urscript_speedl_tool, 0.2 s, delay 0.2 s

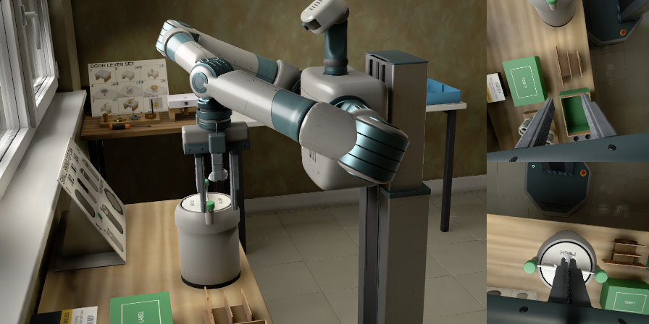R -85 526 1511, 0 100 0, 14 0 -99, 3. L -69 485 1208, -1 100 0, 99 1 15, 52. Base. Camera 804, -1 31 95, 100 4 0

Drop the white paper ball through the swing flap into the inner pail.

speedl(in_tool([-0.002, 0.001, 0.106, 0.00, 0.00, 0.00]), a=5) # right
rq_move(254) # right
speedl(in_tool([0.000, 0.000, 0.000, 0.00, 0.00, 0.00]), a=5) # left
rq_move(151) # left
set_base([0.000, 0.000, 0.00])
